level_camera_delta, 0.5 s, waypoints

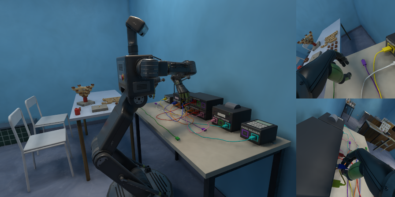R 289 329 1204, 18 98 -3, 16 -6 -99, 9, tips 15 34 124, 25 58 126, 7 57 125, -10 43 56, -22 42 50. L 21 351 1499, 4 99 12, 56 8 -83, 27, tips 15 -26 124, 24 -68 125, 6 -68 125, -10 -40 66, -21 -39 60. Base. Camera 444, -1 24 97, 100 5 0

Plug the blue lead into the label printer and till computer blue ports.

R508495506500500499491t503524491i497486495m499488495r500500500l500500500 L501498500500500500499t500500500i500499500m500500500r500500500l500500500 B500500500
